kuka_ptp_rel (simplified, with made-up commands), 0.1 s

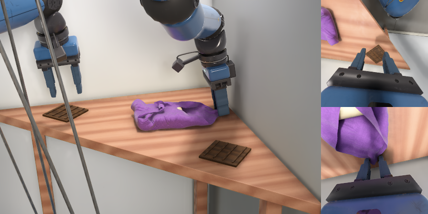R joints -16 27 49 -9 -72 67, 583 -104 775, 12 -13 -98, 75 66 0, 27. L joints -12 -23 121 -5 -88 53, 331 180 856, 19 5 -98, -65 76 -9, 50. Torso joints 750. Base. Camera -399 -599 1243, 76 53 -39, 56 -83 -3

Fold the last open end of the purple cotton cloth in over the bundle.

R: PTP_REL {A1 0.00, A2 -0.04, A3 0.06, A4 -0.03, A5 -0.01, A6 -0.01}
R: GRIP(17.3)
